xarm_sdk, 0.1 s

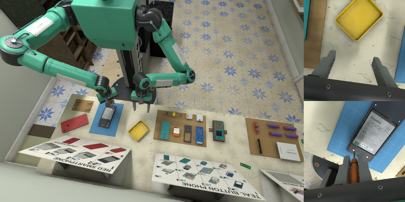R 459 33 889, -1 0 -100, 59 -81 0, 15. L 492 237 918, 34 -1 -94, -2 -100 1, 71. Base. Camera 877 368 1751, -48 -8 -88, -14 99 -2
right.set_servo_cartesian([458.7, 32.8, 889.3, -180.0, 0.4, 35.8])
right.set_gripper_position(113)
left.set_servo_cartesian([491.8, 237.0, 918.2, 179.7, -20.1, -1.2])
left.set_gripper_position(551)
base.move(0.0, 0.0, 0.0)

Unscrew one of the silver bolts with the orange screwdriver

right.set_servo_cartesian([458.5, 32.1, 888.5, -180.0, 0.4, 5.8])
right.set_gripper_position(0)
left.set_servo_cartesian([491.9, 236.9, 917.9, 179.7, -20.1, -1.2])
